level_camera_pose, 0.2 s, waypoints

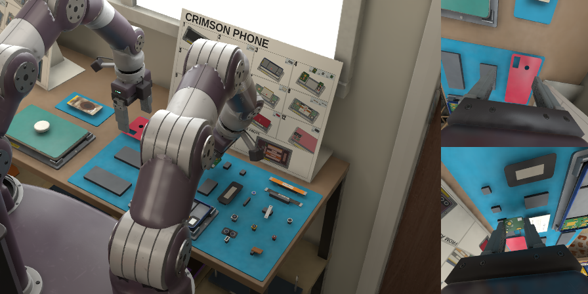R -10 1017 1083, -30 93 23, -57 2 -82, 39. L -201 999 1206, 0 100 0, 54 0 84, 78. Base. Camera 1066, 1 67 74, 100 -1 0
R498754521470593523443502418039 L450750552500600500554500584078 B500500500

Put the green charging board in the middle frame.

R492754496488599509445501416038 B500499500
